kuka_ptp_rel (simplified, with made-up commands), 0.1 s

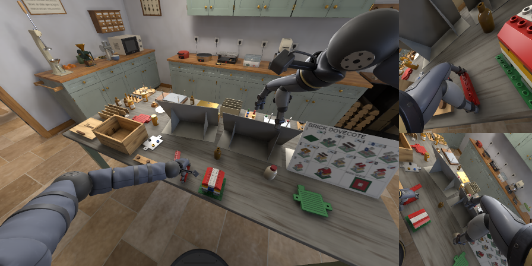R joints 127 60 -96 123 89 -81 57, 460 -204 481, -1 0 -100, 99 14 -1, 89, tips 15 -5 124, 24 99 125, 6 99 125, -10 40 66, -22 39 60. L joints 55 31 -93 90 20 -52 72, 541 81 18, 1 -1 -100, -97 22 -1, 92, tips 15 8 124, 23 -101 126, 6 -98 125, -10 -40 64, -21 -40 58. Torso joints 795. Base. Head 0 43. Camera 132 0 712, 73 0 -68, 0 -100 0

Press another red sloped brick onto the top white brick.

R: PTP_REL {A1 0.05, A2 0.02, A3 0.03, A4 0.11, A5 0.02, A6 -0.04, A7 0.08}
R: GRIP(88.9)
L: PTP_REL {A1 0.54, A2 0.61, A3 0.24, A4 1.44, A5 0.46, A6 -0.73, A7 -0.33}
L: GRIP(77.2)
L: SET_ring({ring_x 0.0, ring_y 0.1, ring_z -1.2})
